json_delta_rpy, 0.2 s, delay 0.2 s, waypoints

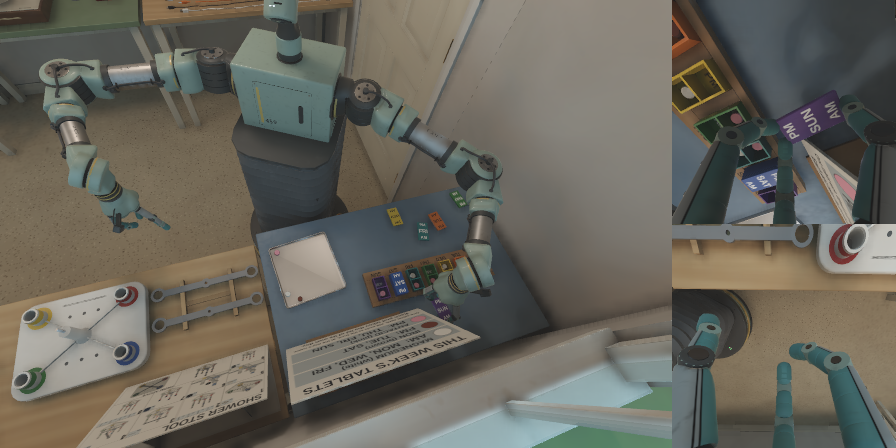R 443 -365 99, 0 0 -100, 1 -100 0, 62, tips 0 -85 146, 13 8 147, -14 8 147. L 449 563 64, 1 0 -100, 83 55 0, 54, tips 0 75 147, 14 -6 146, -14 -6 146. Base. Camera 759 251 959, -47 -4 -88, -22 97 7

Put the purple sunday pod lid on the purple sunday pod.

{"right": {"position": {"x": 0.3, "y": 1.0, "z": 0.2}, "rotation": {"roll": -0.3, "pitch": 0.1, "yaw": 0.1}, "grip": 0.43, "thumb": {"thumb_x": 0.0, "thumb_y": 0.7, "thumb_z": 0.1}, "index": {"index_x": -0.2, "index_y": -0.2, "index_z": -0.1}, "middle": {"middle_x": 0.1, "middle_y": -0.1, "middle_z": 0.0}}, "left": {"position": {"x": -50.7, "y": -19.7, "z": 10.8}, "rotation": {"roll": -0.4, "pitch": -1.9, "yaw": -21.2}, "grip": 0.28, "thumb": {"thumb_x": 0.0, "thumb_y": -21.0, "thumb_z": 3.7}, "index": {"index_x": -0.8, "index_y": 12.3, "index_z": -3.7}, "middle": {"middle_x": 0.3, "middle_y": 12.2, "middle_z": -3.3}}, "base": {"forward": 0.3, "left": 0.1, "turn_left": 0.0}}
